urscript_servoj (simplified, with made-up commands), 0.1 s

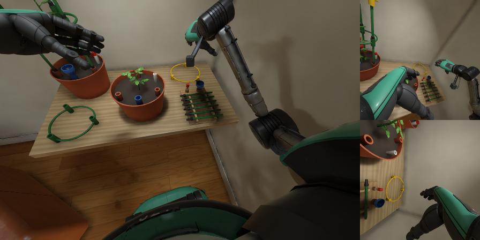R joints 44 29 -19 113 8 -90 -24, 593 -284 312, 34 -63 -70, 88 47 0, 96, tips 15 -12 123, 21 106 124, 4 106 125, -13 107 122, -28 104 102. L joints 43 32 -9 124 76 -83 64, 449 59 417, -19 -83 -52, -98 17 9, 96, tips 15 12 123, 21 -106 124, 4 -106 125, -13 -107 122, -28 -104 102. Torso joints 230. Base. Head -18 48. Camera 129 -28 569, 52 -21 -83, -31 -95 4
right: servoj([0.7656, 0.5009, -0.3255, 1.9716, 0.1327, -1.5716, -0.4182])
right: rq_move(0)
right: set_thumb([0.015, -0.012, 0.123])
right: set_index([0.021, 0.106, 0.124])
right: set_middle([0.004, 0.106, 0.125])
right: set_ring([-0.013, 0.107, 0.122])
right: set_little([-0.028, 0.104, 0.102])
left: servoj([0.7542, 0.5555, -0.1547, 2.1605, 1.3235, -1.4489, 1.1128])
left: rq_move(0)
left: set_thumb([0.015, 0.012, 0.123])
left: set_index([0.021, -0.106, 0.124])
left: set_middle([0.004, -0.106, 0.125])
left: set_ring([-0.013, -0.107, 0.122])
left: set_little([-0.028, -0.104, 0.102])
set_torso([0.230])
set_base([0.000, 0.000, 0.0000])
set_head([-0.3204, 0.8428])

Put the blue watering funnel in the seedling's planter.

right: servoj([0.7707, 0.4975, -0.3311, 1.9657, 0.1288, -1.5730, -0.4179])
left: servoj([0.7530, 0.5561, -0.1521, 2.1552, 1.3266, -1.4482, 1.1079])
set_base([-0.001, -0.001, -0.0018])
